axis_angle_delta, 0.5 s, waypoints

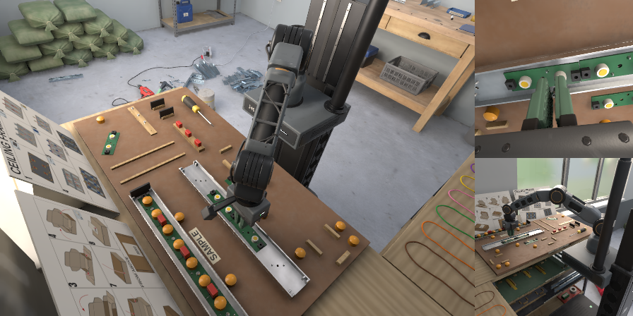R 551 331 76, 0 0 -100, -1 -100 0, 8. Base. Camera 850 581 680, -50 -50 -71, -77 64 9

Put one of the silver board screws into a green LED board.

position: 0.0 1.9 -0.6; rotation: 0.96 -0.24 0.10 0.3; gripper: 0.0
base: 0.0 0.0 0.0
